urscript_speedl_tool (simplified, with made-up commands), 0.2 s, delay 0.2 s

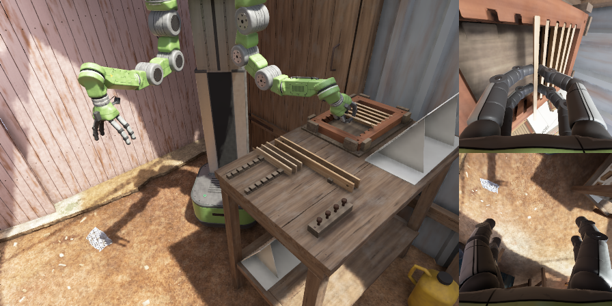R -502 582 948, 0 100 0, 96 0 -29, 126, tips 18 -74 147, 18 74 147, -18 74 147, -18 -74 147. L 487 648 1118, 58 71 39, 57 -70 43, 0, tips 19 8 145, 18 -8 146, -18 -8 146, -18 8 145. Base. Camera 722, -4 59 81, 100 7 0

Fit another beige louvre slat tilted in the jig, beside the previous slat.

right: speedl(in_tool([0.000, 0.000, 0.000, 0.00, 0.00, 0.00]), a=5)
right: rq_move(0)
right: set_thumb([0.000, 0.000, 0.000])
right: set_index([0.000, 0.000, 0.000])
right: set_middle([0.000, 0.000, 0.000])
right: set_ring([0.000, 0.000, 0.000])
left: speedl(in_tool([-0.003, -0.001, 0.011, 0.00, 0.08, 0.00]), a=5)
left: rq_move(255)
left: set_thumb([0.000, 0.000, 0.000])
left: set_index([0.000, 0.000, 0.000])
left: set_middle([0.000, 0.000, 0.000])
left: set_ring([0.000, 0.000, 0.000])
set_base([0.000, 0.000, 0.00])
